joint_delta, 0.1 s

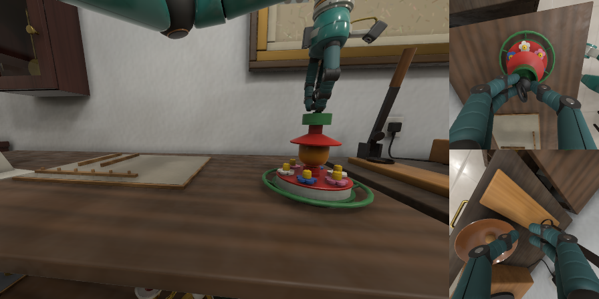R joints 131 66 -100 63 -56 68 134, 694 -243 160, 25 31 -92, 36 85 39, 15, tips 0 -17 145, 12 16 147, -12 16 147. L joints 129 46 -72 85 -79 102 -96, 536 50 186, 5 4 -100, -96 -26 -6, 15, tips 0 17 145, 12 -15 146, -12 -15 146. Torso joints 366. Base. Head 31 10. Camera 172 48 145, 84 51 -17, 52 -85 0

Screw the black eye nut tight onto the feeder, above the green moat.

R501500500499500502500499t500500500i500500500m500500500 L489513514518492489215485t500490496i500509497m500508497 T499 B500500500 E499500
